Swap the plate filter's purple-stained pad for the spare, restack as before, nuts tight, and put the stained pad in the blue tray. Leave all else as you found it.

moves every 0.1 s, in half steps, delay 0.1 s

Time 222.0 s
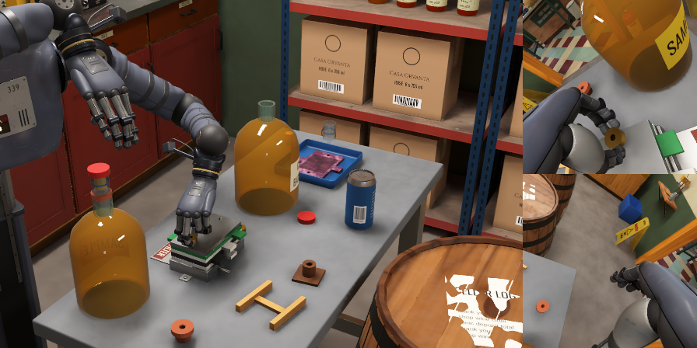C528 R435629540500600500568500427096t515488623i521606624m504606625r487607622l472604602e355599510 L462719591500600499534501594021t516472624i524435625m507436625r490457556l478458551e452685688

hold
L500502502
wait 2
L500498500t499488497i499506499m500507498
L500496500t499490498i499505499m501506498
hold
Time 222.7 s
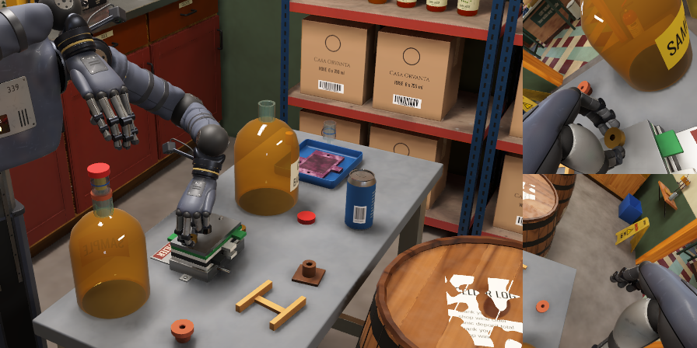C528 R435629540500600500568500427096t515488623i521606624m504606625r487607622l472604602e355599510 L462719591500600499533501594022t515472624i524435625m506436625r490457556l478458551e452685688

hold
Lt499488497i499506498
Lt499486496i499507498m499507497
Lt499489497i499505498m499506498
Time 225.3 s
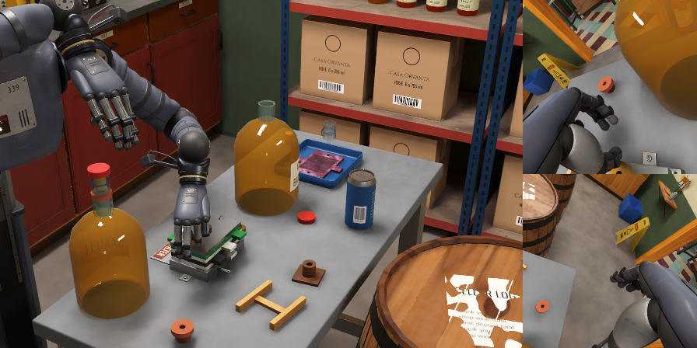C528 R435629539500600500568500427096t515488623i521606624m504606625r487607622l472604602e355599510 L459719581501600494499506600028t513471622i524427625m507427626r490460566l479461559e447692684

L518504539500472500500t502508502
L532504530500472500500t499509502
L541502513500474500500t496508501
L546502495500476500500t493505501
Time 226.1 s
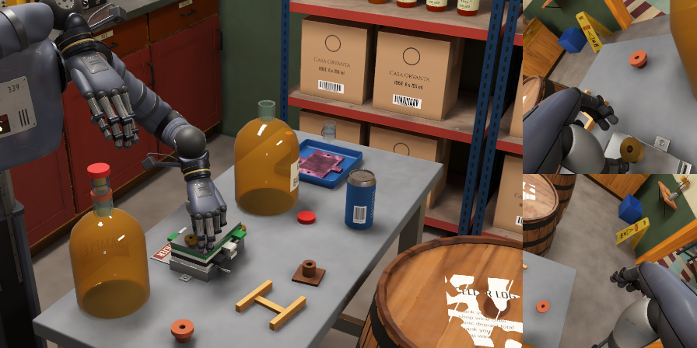C528 R436629540500600500568500427096t515488623i521606624m504606625r487607622l472604602e355599510 L468719587502600494464506593044t514486625i524427625m507427626r490460566l479461559e440697686

L471500478500474500500t504492499
L462498494500474500500t507495500
L463498514500474500500t509501501
L472500530500474500500t508506502
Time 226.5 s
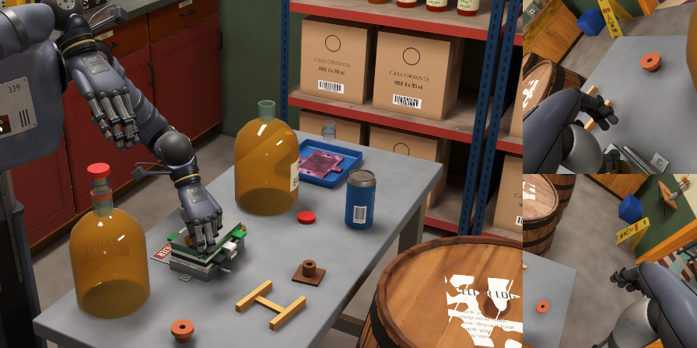C528 R436629540500600500568500427096t515488623i521606624m504606625r487607622l472604602e355599510 L465719582504600495445507583029t510471623i524427625m507427626r490460566l479461559e436703678

L489502541500474500500t504511502
L507502546500474500500t500513502
L526504536500474500500t497511501
L539502522502476500500t494508501
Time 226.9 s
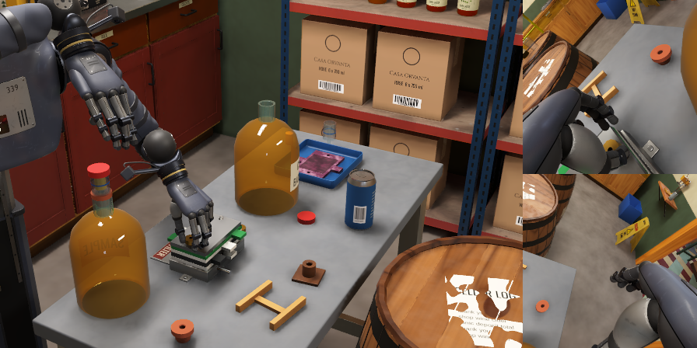C528 R435629539500600500568500427096t515488623i521606624m504606625r487607622l472604602e355599510 L462719588505600495432507573032t521474624i524427625m507427626r490460566l479461559e429705682

L542502501502476500500t493503500
L537502484500474500500t494498500
L522500473500474500500t496495500
L506500466500476500500t499492500
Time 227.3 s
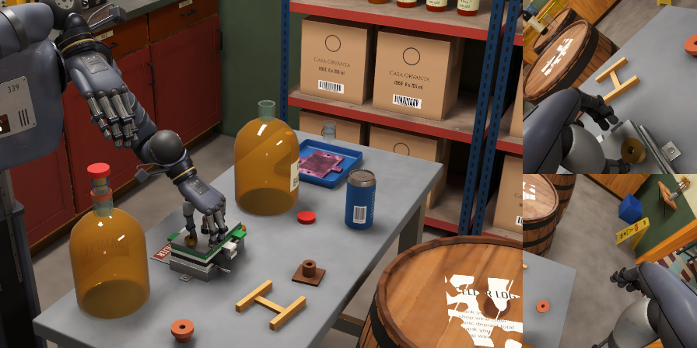C528 R435629540500600500568500427096t515488623i521606624m504606625r487607622l472604602e355599510 L470720591505600496418506557045t513487625i524427625m507427626r490460566l479461559e428707677

L488500467500476500500t504491500
L470500474500474500500t509493500
L459500491500474500500t511499501
L454500509500474500500t510506501
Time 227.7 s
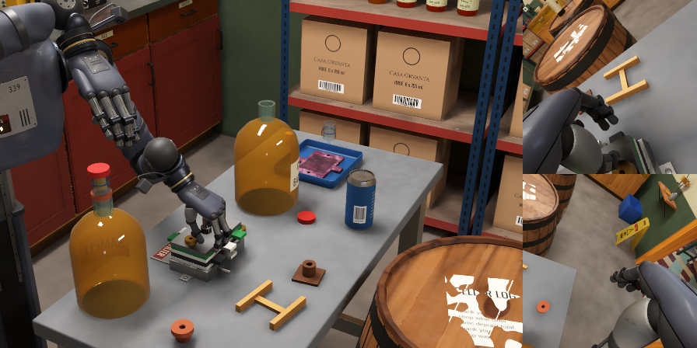C528 R436629540500600500568500427096t515488623i521606624m504606625r487607622l472604602e355599510 L471720586506600497410506543032t507474623i524427625m507427626r490460566l479461559e426711666

L464502528500474500500t505511502
L479502541500476500500t500512502
L486504533502486506500t497510501
L489504517503494512500t493507501
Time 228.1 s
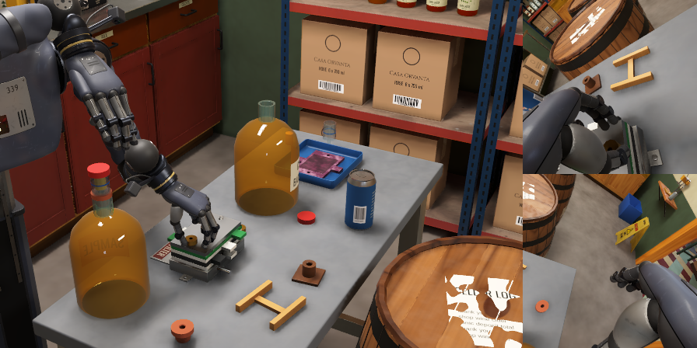C528 R435629539500600500568500427096t515488623i521606624m504606625r487607622l472604602e355599510 L463719590506600498403506523034t523476624i524427625m507427626r490460566l479461559e420713664

L494502502503500510500t495502500
Lt497498500
Lt498496499
hold
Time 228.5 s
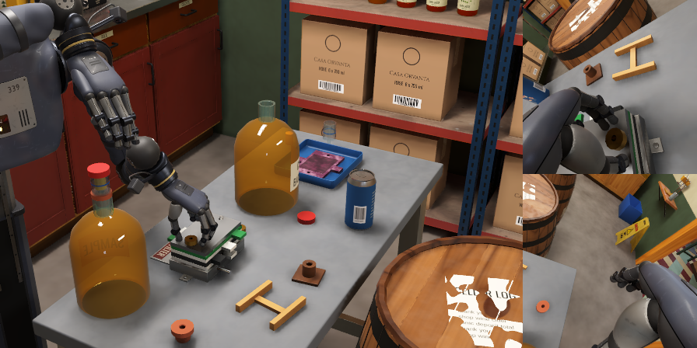C528 R436629540500600500568500427096t515488623i521606624m504606625r487607622l472604602e355599510 L462720592500600500402500521040t516482625i524427625m507427626r490460566l479461559e419714664

hold
hold
hold
L500498498
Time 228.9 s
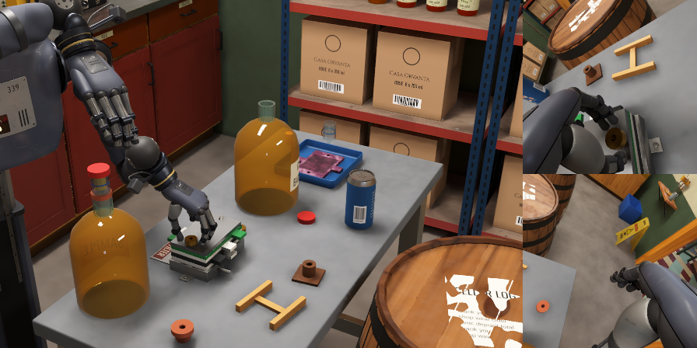C528 R435629540500600500568500427096t515488623i521606624m504606625r487607622l472604602e355599510 L462720592500600500402500521036t515479624i524427625m507427626r490460566l479461559e419714664

hold
hold
hold
L506500500498500494500
